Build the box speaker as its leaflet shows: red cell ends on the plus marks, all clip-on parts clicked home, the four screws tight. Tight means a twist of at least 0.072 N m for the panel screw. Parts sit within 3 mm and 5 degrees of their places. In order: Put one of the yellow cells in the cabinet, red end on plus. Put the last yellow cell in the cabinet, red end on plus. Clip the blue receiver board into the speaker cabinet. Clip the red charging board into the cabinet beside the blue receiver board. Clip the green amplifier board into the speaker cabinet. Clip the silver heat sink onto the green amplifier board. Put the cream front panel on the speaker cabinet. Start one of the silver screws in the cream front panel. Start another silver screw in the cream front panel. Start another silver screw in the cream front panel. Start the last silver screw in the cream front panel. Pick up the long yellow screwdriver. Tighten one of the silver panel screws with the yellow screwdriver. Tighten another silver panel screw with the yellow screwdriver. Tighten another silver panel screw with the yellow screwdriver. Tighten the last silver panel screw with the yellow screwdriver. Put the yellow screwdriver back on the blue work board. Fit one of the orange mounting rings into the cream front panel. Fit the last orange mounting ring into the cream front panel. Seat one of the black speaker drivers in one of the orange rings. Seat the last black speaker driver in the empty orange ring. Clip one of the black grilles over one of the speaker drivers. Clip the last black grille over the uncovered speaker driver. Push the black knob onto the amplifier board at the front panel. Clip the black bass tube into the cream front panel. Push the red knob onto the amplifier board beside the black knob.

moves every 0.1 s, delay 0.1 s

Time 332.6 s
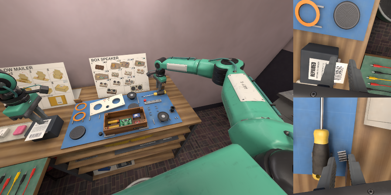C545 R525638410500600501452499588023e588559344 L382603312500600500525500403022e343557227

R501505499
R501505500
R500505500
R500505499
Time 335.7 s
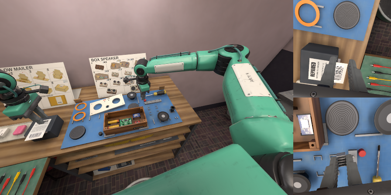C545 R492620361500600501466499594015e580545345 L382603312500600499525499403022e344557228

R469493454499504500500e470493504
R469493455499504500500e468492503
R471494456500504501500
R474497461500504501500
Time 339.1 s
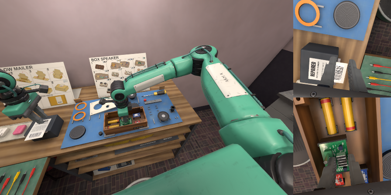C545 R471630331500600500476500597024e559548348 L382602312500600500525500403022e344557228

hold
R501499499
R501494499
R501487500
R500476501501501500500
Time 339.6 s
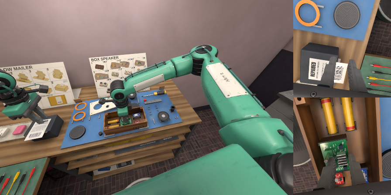C545 R471627331499600500476500597023e559546348 L382602312500600500525499403022e344557228

R497469503500504500500
R487478514500515499500e487488498
R474492526500528499540e472494498
R465502534501537498540
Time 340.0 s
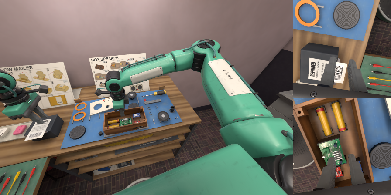C545 R466619336500600500491500600023e557542347 L382602312500600500525500403022e343557228

R461507539502541498540
R460508540502542498535
R460509540502542499500e450514492
R461513539503542499500e448514488
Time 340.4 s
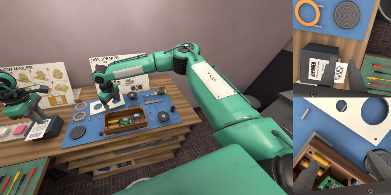C545 R449622352505600501550497587088e540545345 L382602312500600499525499403022e344557228

R463518537504539499500
R468521531504533499500
R476523524503525499500
R485518516502517500500
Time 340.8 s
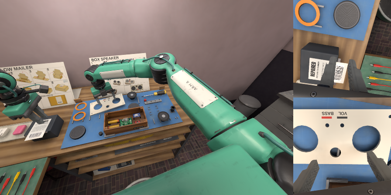C545 R434630367508600501587492549088e520552339 L382602312500600500525500403022e344557228

R492511509502511500500
R497504504
hold
hold
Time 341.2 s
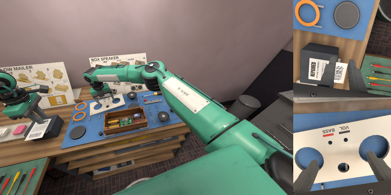C545 R431635370509600502593491537088e511559335 L383602312500600500525500403022e344557228

hold
hold
hold
R502499500
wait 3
R502502499
R502506498
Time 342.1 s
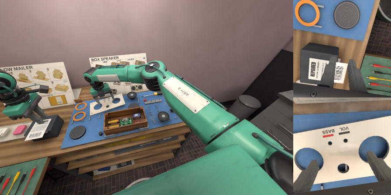C545 R431635371509600502592491537088e511559336 L382602312500600500525500403022e344557228

R501510498
R501513499
R501512499
R501508499
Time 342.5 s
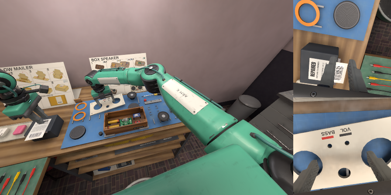C545 R431640370509600502592491537088e511561335 L382602312500600500525500403022e344557228

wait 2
R502499499500500500460
R502499499500500500460
R501499499500500500460
hold
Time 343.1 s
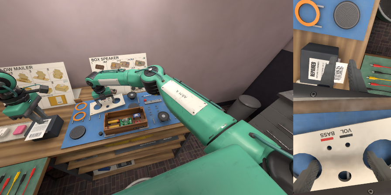C545 R431641370509600502592491537088e510563335 L382602312500600500525500403022e344557228

hold
hold
R502499499500500500460
R502499499500500500490
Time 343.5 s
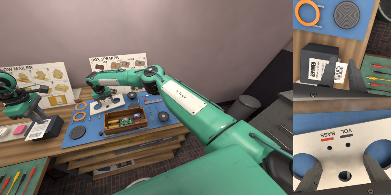C545 R431641370509600502592491537071e510563335 L382602312500600500525500403022e344557228

R502499499500500500490
R502499499500500500490
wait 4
R501493499e497495497
R501487499
R501476499
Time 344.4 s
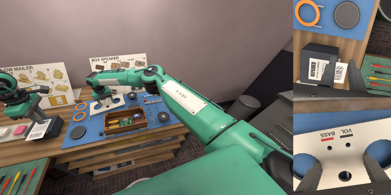C545 R431640370509600502592491537071e510562335 L383604312500600500525500403022e344557228

R502468499
R502461500
R502459499
R502459498e500480498
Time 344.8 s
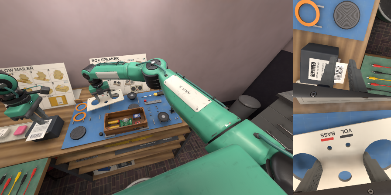C545 R431626370509600502592491537071e512554336 L382604312500600500525499403022e344557228

R502460498500499500500e500477496
R504464496500495500500
R507469494499489500500
R511483490498480501500
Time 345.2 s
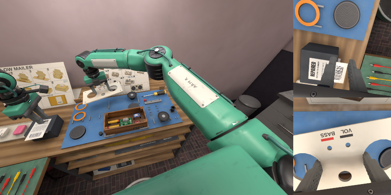C545 R432609369509600502589491545071e515543336 L382602312500600500525500403022e344557228

R514495488497473501500
R516502486497470500500
R516504486498469500500e518499507
R515505485498469500500
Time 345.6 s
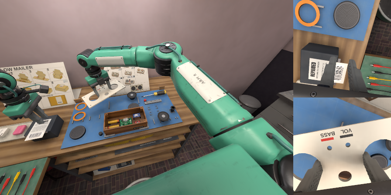C545 R438609363507600502562494578071e524542340 L382602312500600499525499403022e344557228

R515504485497469500500
R516504486497470500500
R516504487498470501500e516503506
R515505486498469501500e516502505
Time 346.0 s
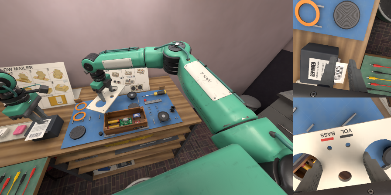C545 R444612358506600502520497598071e533543343 L382602312500600500525499403022e344557228

R515504486498469500500e515502504
R516504485498469500500
R516504486499470500500
R515505486499470501500
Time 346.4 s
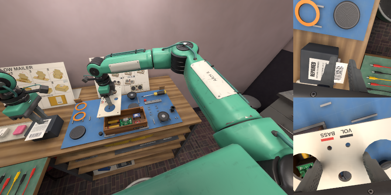C545 R450614352505600502474500597071e540544345 L382602312500600500525499403022e344557228

R515504486498470501500e514506504
R516504486498469500500e514504503
R515504486499469500500e512502502
R515505485499469501500
